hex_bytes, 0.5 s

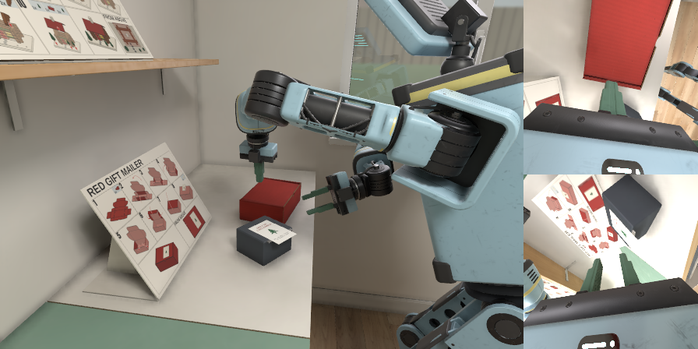R 136 384 837, -94 30 -16, 33 90 -30, 32. L 0 377 1025, 6 99 16, 93 0 -36, 0. Base. Camera 535, 1 34 94, 100 -2 0

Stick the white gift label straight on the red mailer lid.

7E0ABB9F98107DF7FCB5F7FC80A7FA800800800FF6800800800
